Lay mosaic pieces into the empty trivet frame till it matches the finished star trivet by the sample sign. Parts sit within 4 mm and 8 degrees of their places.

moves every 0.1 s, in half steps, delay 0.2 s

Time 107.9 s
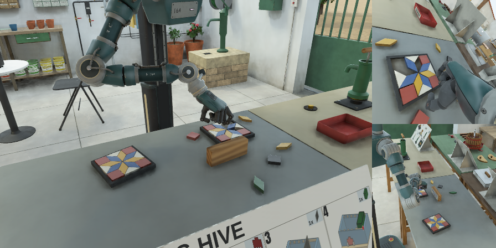C526 R522612476500600501590500456031t516515607i516579608m506544574r490540566l478539559e414554478

R445550511498514501500
R470546506498508501500
R491532503498504501500
R500516500
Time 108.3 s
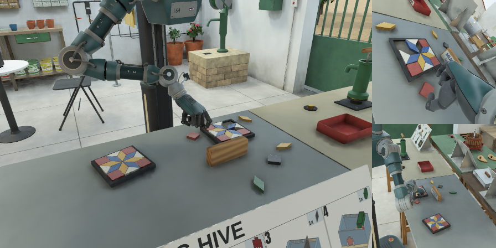C526 R507619478500600499584500446031t516515607i516579608m506544574r490540566l478539559e404551485

hold
hold
hold
hold
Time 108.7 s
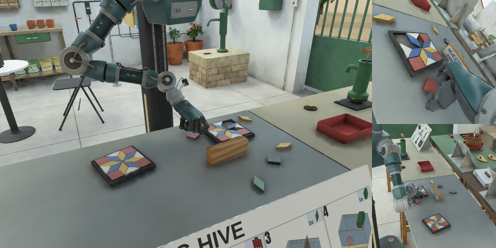C526 R506622478500600499583500445031t516515607i516579608m506544574r490540566l478539559e405551486

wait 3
R500510500500502500500
R498522501503504501500t500502499i500497500
R497524503t501504499i501495500
R501518502500502500500i501495500
R501510502t501505500i501495500
